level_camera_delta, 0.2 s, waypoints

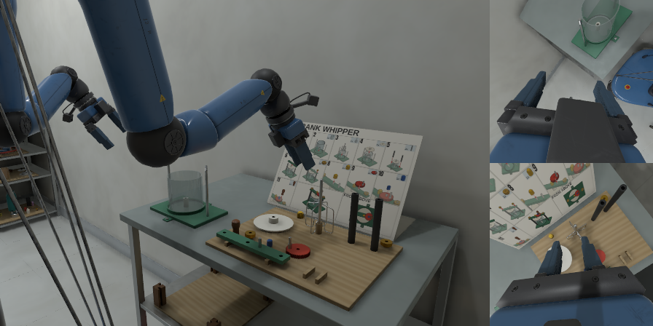R 150 237 874, 46 87 19, 39 0 -92, 38. L -413 219 1120, 55 81 19, -20 35 -92, 94. Base. Camera 453, 0 27 96, 100 0 0

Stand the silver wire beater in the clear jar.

R528527501501506499500 L500500500500500500500 B500500500
